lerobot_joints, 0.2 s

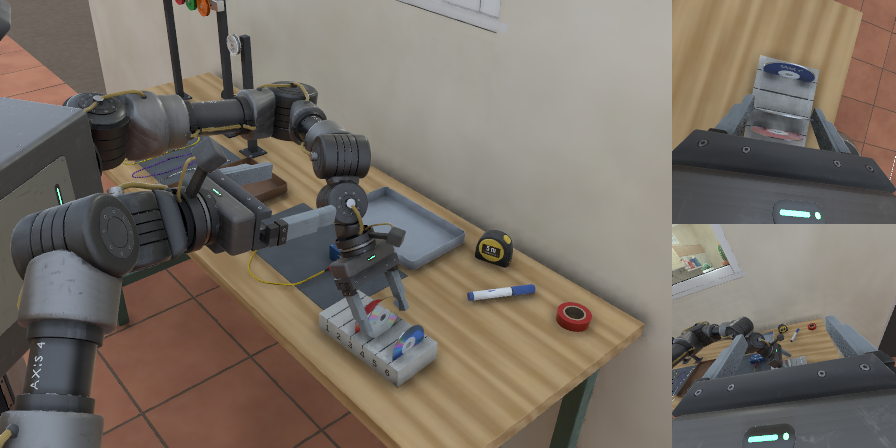R joints 88 19 -48 128 -64 -34 -53, 487 64 446, 52 84 -16, 85 -53 -5, 110. L joints 72 57 -74 114 -65 -21 -71, 556 296 80, 45 -26 -85, -50 -87 0, 79. Torso joints 707. Camera 743 -579 864, -25 79 -56, 95 30 0
{"right_j1.pos": 87.6, "right_j2.pos": 19.0, "right_j3.pos": -48.2, "right_j4.pos": 127.9, "right_j5.pos": -64.3, "right_j6.pos": -33.9, "right_j7.pos": -53.0, "right_grip.pos": 100, "left_j1.pos": 72.2, "left_j2.pos": 57.1, "left_j3.pos": -74.1, "left_j4.pos": 114.5, "left_j5.pos": -64.6, "left_j6.pos": -20.8, "left_j7.pos": -71.1, "left_grip.pos": 72, "t1.pos": 707.0}

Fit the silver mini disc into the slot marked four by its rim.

{"right_j1.pos": 87.6, "right_j2.pos": 19.0, "right_j3.pos": -48.2, "right_j4.pos": 127.9, "right_j5.pos": -64.3, "right_j6.pos": -33.9, "right_j7.pos": -53.0, "right_grip.pos": 100, "left_j1.pos": 71.5, "left_j2.pos": 57.0, "left_j3.pos": -74.3, "left_j4.pos": 114.1, "left_j5.pos": -63.9, "left_j6.pos": -21.3, "left_j7.pos": -71.8, "left_grip.pos": 69, "t1.pos": 707.0}
